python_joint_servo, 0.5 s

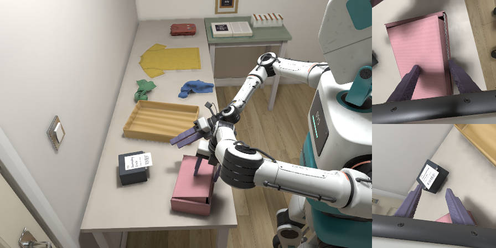R joints 72 46 -101 107 3 -43 152, 616 -127 143, 83 29 -48, -27 -54 -80, 57. L joints 100 5 -119 91 -93 61 -2, 473 -14 101, 22 0 -98, -98 0 -22, 71. Torso joints 397. Base. Camera 380 675 988, 17 -73 -66, -98 -20 -3
right.servo_j([1.256, 0.807, -1.754, 1.866, 0.052, -0.748, 2.651])
right.gripper.move(0.057)
left.servo_j([1.754, 0.080, -2.072, 1.597, -1.630, 1.063, -0.030])
left.gripper.move(0.071)
torso.move(0.397)
base.move(0.000, 0.000, 0.000)

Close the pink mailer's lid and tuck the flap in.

right.servo_j([1.185, 0.631, -1.554, 1.536, 0.400, -0.598, 2.615])
left.servo_j([1.646, 0.062, -1.988, 1.332, -1.355, 1.202, -0.366])
left.gripper.move(0.078)
